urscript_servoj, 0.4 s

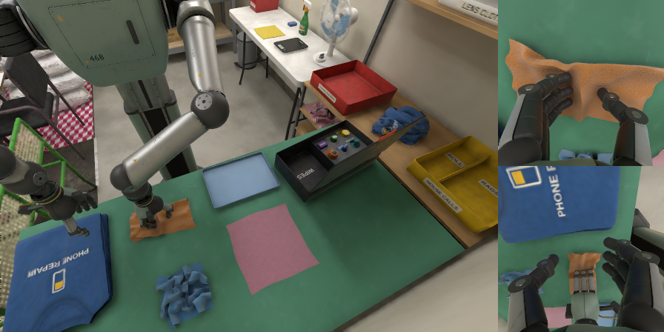R joints 92 52 -113 120 -71 -10 -24, 420 -255 158, 0 0 -100, -100 0 0, 69, tips 0 -45 145, 23 42 147, 0 42 147, -23 42 147. L joints 69 -2 -108 77 -67 -16 79, 421 -75 19, -1 -2 -100, -2 100 -2, 37, tips 0 35 145, 23 -23 147, 0 -20 147, -23 -20 147. Torso joints 835. Base. Camera 863 121 820, -55 21 -81, 36 93 0
servoj([1.6064, 0.9135, -1.9704, 2.0965, -1.2358, -0.1692, -0.4210]) # right
rq_move(115) # right
set_thumb([0.000, -0.045, 0.145]) # right
set_index([0.023, 0.042, 0.147]) # right
set_middle([0.000, 0.042, 0.147]) # right
set_ring([-0.023, 0.042, 0.147]) # right
servoj([1.1988, -0.0325, -1.8807, 1.3359, -1.1700, -0.2866, 1.3800]) # left
rq_move(180) # left
set_thumb([0.000, 0.035, 0.145]) # left
set_index([0.023, -0.023, 0.147]) # left
set_middle([0.000, -0.020, 0.147]) # left
set_ring([-0.023, -0.020, 0.147]) # left
set_torso([0.835])
set_base([0.000, 0.000, 0.0000])

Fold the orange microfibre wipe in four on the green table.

servoj([1.6069, 0.9124, -1.9700, 2.0959, -1.2367, -0.1681, -0.4202]) # right
rq_move(114) # right
set_index([0.023, 0.043, 0.147]) # right
set_middle([0.000, 0.043, 0.147]) # right
set_ring([-0.023, 0.043, 0.147]) # right
servoj([1.1946, -0.0344, -1.8870, 1.3288, -1.1701, -0.2880, 1.3767]) # left
rq_move(217) # left
set_thumb([0.000, 0.034, 0.145]) # left
set_index([0.023, -0.015, 0.147]) # left
set_middle([0.000, -0.014, 0.147]) # left
set_ring([-0.023, -0.011, 0.147]) # left
set_base([0.000, 0.000, -0.0002])
